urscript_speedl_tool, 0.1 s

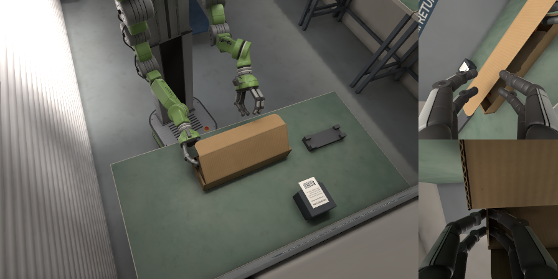R 1 957 415, 38 8 -92, 92 -3 38, 0, tips 19 -8 146, 18 6 146, -18 6 147, -18 -8 147. L 210 860 606, 19 54 -82, -72 65 26, 38, tips 18 27 147, 18 -27 146, -18 -27 146, -18 27 147. Base. Camera 1936, 4 88 48, 100 -4 0

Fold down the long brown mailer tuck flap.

speedl(in_tool([0.000, 0.000, 0.000, 0.00, 0.00, 0.00]), a=5) # right
rq_move(255) # right
set_thumb([0.000, 0.000, 0.000]) # right
set_index([0.000, 0.000, 0.000]) # right
set_middle([0.000, 0.000, 0.000]) # right
set_ring([0.000, 0.000, 0.000]) # right
speedl(in_tool([0.192, -0.017, 0.116, -0.42, -0.28, 0.96]), a=5) # left
rq_move(179) # left
set_thumb([0.000, 0.000, 0.000]) # left
set_index([0.000, 0.000, 0.000]) # left
set_middle([0.000, 0.000, 0.000]) # left
set_ring([0.000, 0.000, 0.000]) # left
set_base([0.000, 0.000, 0.00])
